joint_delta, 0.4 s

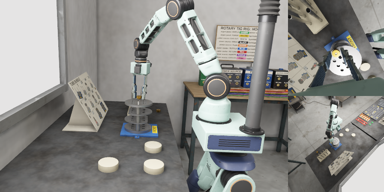R joints 16 26 -37 104 19 57 49, 362 -334 1041, 1 0 -100, -94 34 -1, 39. Torso joints 397. Base. Camera 326 1034 1360, 1 -97 -23, -100 -2 4

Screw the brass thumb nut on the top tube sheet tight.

R580479607500438488059500 B500500500
